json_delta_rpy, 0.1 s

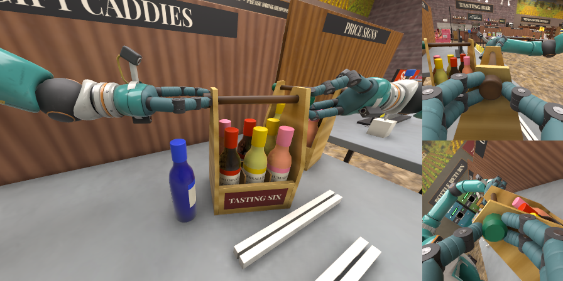R 449 -275 246, 10 99 1, 64 -6 -77, 20, tips 0 -18 144, 12 18 145, -12 19 146. L 471 -57 246, -9 -100 -2, -100 9 0, 17, tips 0 17 144, 12 -17 145, -12 -17 146. Base. Head -11 26. Camera 198 -18 293, 88 -18 -43, -20 -98 0

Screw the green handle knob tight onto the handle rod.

{"right": {"position": {"x": 1.3, "y": -0.2, "z": 0.3}, "rotation": {"roll": 1.2, "pitch": 11.7, "yaw": 0.4}, "grip": 0.04}, "left": {"grip": 0.02}}
